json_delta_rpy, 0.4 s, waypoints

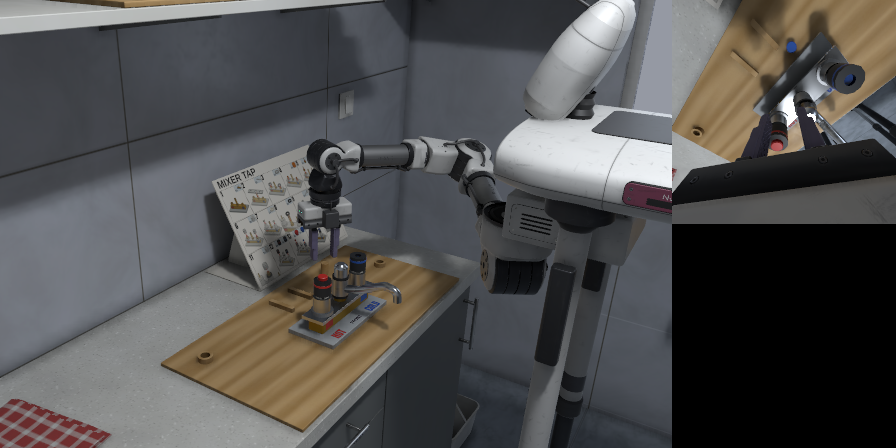R 657 23 177, 0 0 -100, -56 -83 0, 36. Base. Camera -73 1123 801, 50 -78 -39, -84 -55 3

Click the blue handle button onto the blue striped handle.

{"arm": {"position": {"x": 43.3, "y": -70.8, "z": -73.2}, "rotation": {"roll": 0.1, "pitch": 0.0, "yaw": 21.2}}}
